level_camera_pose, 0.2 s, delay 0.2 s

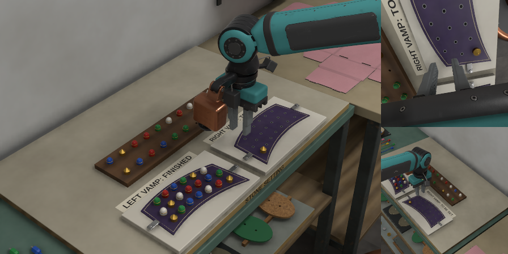R 94 772 1064, 0 100 0, 77 -1 -64, 26. Camera 1648, -2 59 81, 100 3 0
R524693516500600500577499436026

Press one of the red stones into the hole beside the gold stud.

R502693533500600500577500436026
